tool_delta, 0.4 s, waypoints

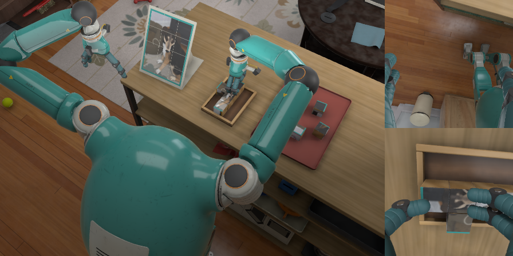R 122 1127 872, 2 100 -6, -47 -4 -88, 42, tips 0 -30 130, 12 29 131, -12 29 131. L -343 948 829, 0 100 0, 90 0 -43, 126, tips 0 75 145, 12 -74 147, -12 -74 147. Base. Camera 1191, -4 85 52, 100 5 0

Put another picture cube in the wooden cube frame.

R650461500503497461499i500500500 L500500500500500500500 B500500500
